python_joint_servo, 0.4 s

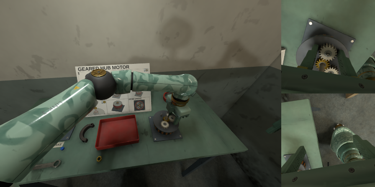R joints 130 85 -92 134 -122 139 -114, 318 -356 234, 0 -1 -100, -92 -38 1, 110. L joints 101 -7 -98 69 124 -99 43, 487 -99 77, 1 -1 -100, -89 -45 -1, 46. Torso joints 278. Base. Camera 175 14 483, 76 13 -64, 17 -99 0
right.servo_j([2.261, 1.486, -1.602, 2.334, -2.129, 2.429, -1.986])
right.gripper.move(0.110)
left.servo_j([1.767, -0.128, -1.712, 1.205, 2.165, -1.725, 0.752])
left.gripper.move(0.046)
torso.move(0.278)
base.move(0.000, 0.000, 0.000)

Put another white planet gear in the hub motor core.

right.servo_j([2.262, 1.487, -1.602, 2.335, -2.129, 2.430, -1.987])
left.servo_j([1.790, -0.130, -1.703, 1.203, 2.198, -1.750, 0.760])
left.gripper.move(0.056)
